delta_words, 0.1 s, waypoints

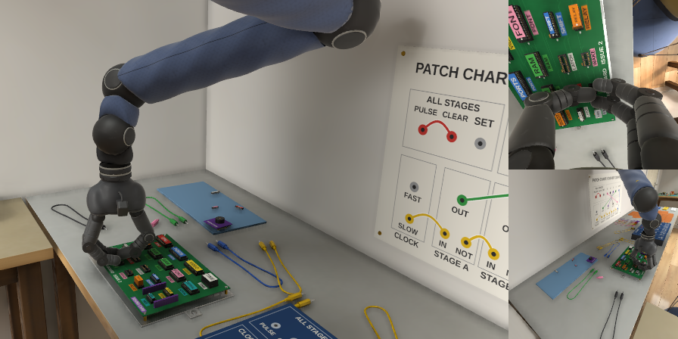R -256 481 888, 0 100 0, -94 0 -34, 0, tips 0 -7 155, 15 9 161, -15 6 159. Camera 507, 1 30 95, 100 -4 0

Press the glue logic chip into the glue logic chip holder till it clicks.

R up 7 near 1 tipaway 0 open 1t500495502i500501498m500504500
